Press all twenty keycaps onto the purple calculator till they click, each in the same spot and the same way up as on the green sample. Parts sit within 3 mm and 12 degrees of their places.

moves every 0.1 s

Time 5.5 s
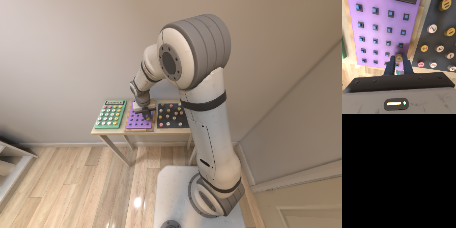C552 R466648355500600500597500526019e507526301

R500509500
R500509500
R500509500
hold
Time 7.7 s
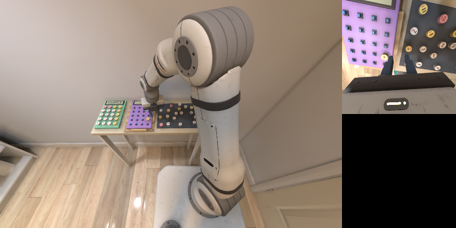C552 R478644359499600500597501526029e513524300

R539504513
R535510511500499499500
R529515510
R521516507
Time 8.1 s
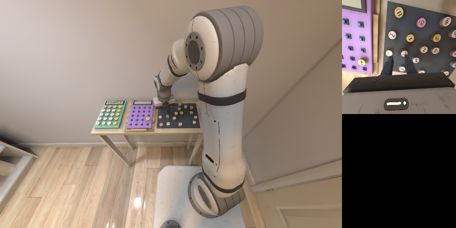C552 R492649364500600500596500527029e518524303

R513513504
R506507502
hold
hold
hold
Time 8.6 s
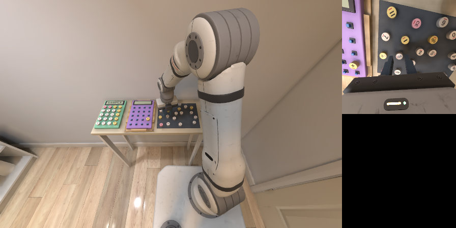C552 R494651364500600500596500527029e519525305

R499506500
R500511499
R500511499
R500507500
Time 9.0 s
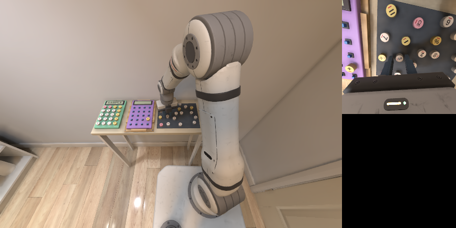C552 R494655364500600500596500527029e518526307

hold
R500501500
R500500500500500500480
hold
hold
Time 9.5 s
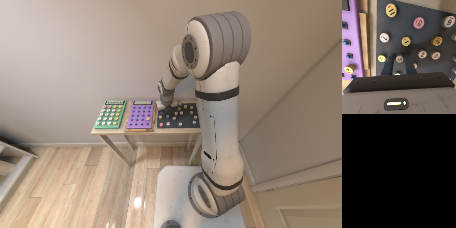C552 R494656364500600500596500527028e517527308

hold
hold
hold
hold
hold
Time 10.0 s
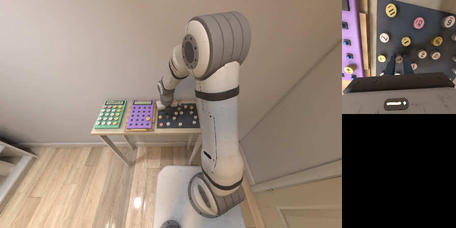C552 R494656364500600500596500527019e517527308

R500492500
R499483499500499500500
R490476497500492500500
R478476494500483500500
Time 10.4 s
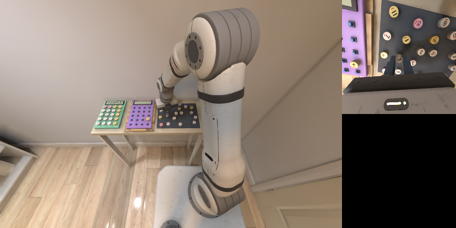C552 R493651364500600500596500528019e518524304

R464479491500472500500
R455485488500464500500
R449491487500459500500
R449498487500459500500
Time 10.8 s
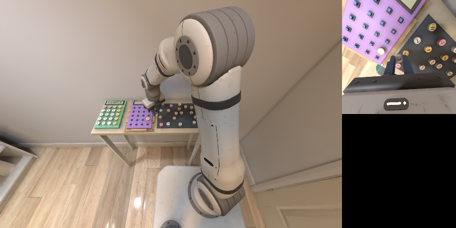C552 R475643360500600500569499572019e513524300

R454502488500463500500
R462503490500469500500
R473504493500478501500
R484506496500487501500
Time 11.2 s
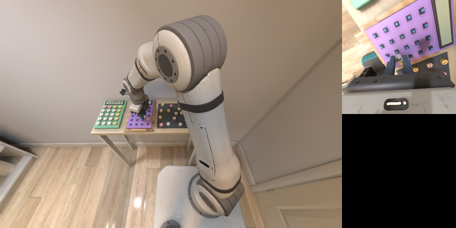C552 R460644356501600500533499594019e505527300

R493504498500494501500
hold
R500500500
hold
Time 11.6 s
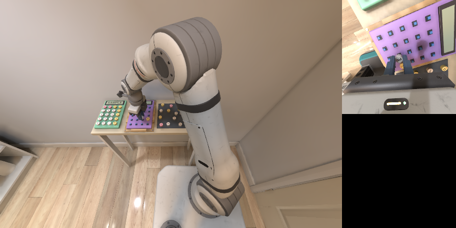C552 R457645355499600500525500597019e504527301

hold
hold
R501504500
R501508500
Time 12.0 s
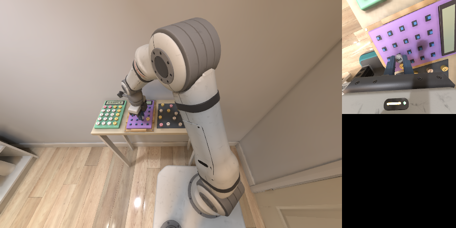C552 R457647355500600500525500597019e504527301

R501510500
R500509500
R500509500
R500509500
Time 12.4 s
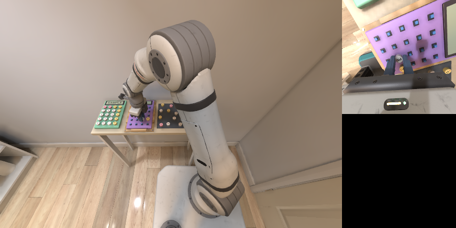C552 R457650356500600501526500597019e502529303

R500508500
hold
hold
R500504500499500499510
R500501500499500499509
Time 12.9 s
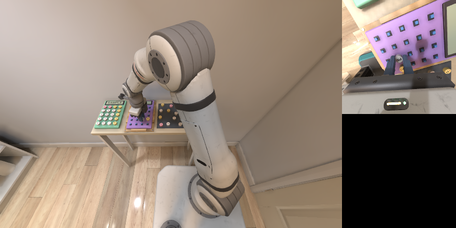C552 R457650356500600500525500597023e502529303

R500500500
hold
hold
hold
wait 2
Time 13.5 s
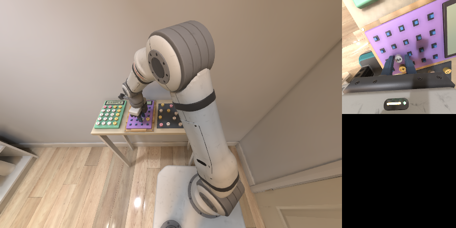C552 R457650355500600500525500597028e502529303

R500492500
R502485500
R511485503
R523490508
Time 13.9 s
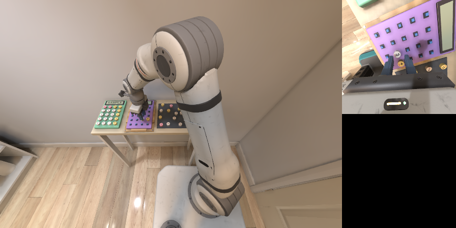C552 R460645356500600500525500597028e505527301

R538496514
R550499518500499500500
R556500520
R557500521
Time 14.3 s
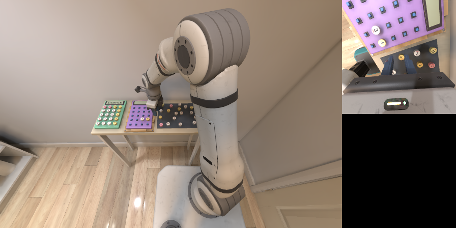C552 R481644363500600500525501597028e514525302

R557500521501499500500
R558500520
R559500520
R558500521500499499500
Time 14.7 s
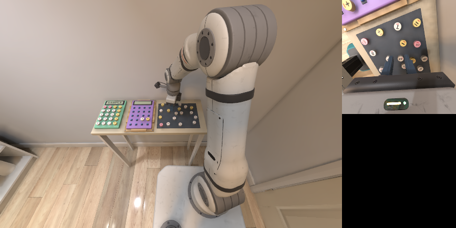C552 R505644372499600500524500597028e523524304

R558501521
R557503521
R551510518
R543516515500499499500
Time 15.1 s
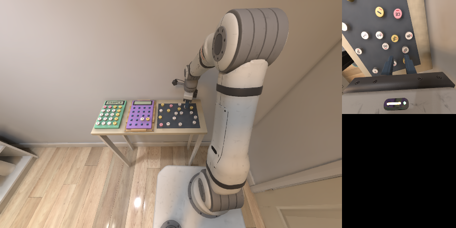C552 R527647379499600500523501597028e532525309

R529516511
R518512507
R508507503501500499500
hold
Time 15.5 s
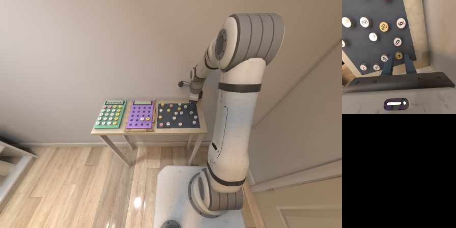C552 R534651382500600500522500598028e535528314

hold
hold
R500506500
R500512500
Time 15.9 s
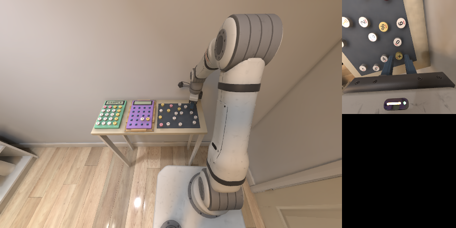C552 R534653382500600500522500597028e535528315

R500512500
R500507500
R500503500
hold
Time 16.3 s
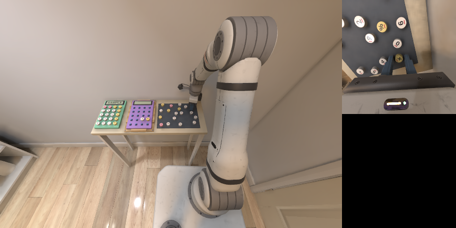C552 R534656382500600500522500597028e535530317

hold
R500499499500500500481
hold
hold
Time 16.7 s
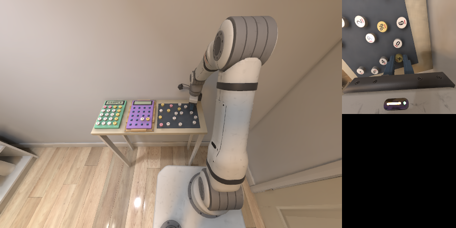C552 R534656381500600500522500597019e535530317

hold
hold
hold
R500492500
R498483500
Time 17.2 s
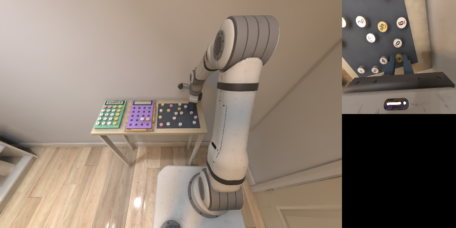C552 R534654381500600500522500597019e535529316

R488476498500501500500
R475476495500503500500
R459479493500505500500
R448485491499506500500
